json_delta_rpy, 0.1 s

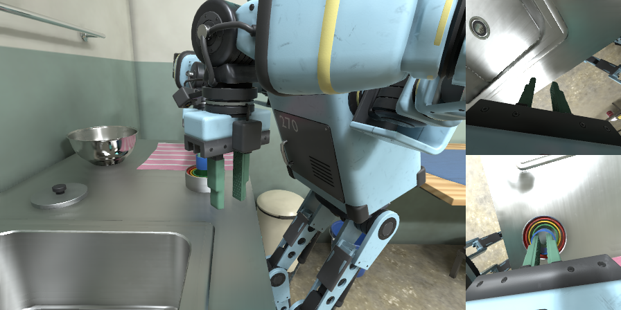R 373 -29 993, 9 29 -95, 95 -32 0, 13. L 409 276 1036, -1 1 -100, -94 -35 0, 30. Base. Camera 516 580 1205, -33 -89 -32, -94 34 3

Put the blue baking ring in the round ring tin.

{"right": {"position": {"x": 0.0, "y": 0.4, "z": -11.9}, "grip": 0.15}}
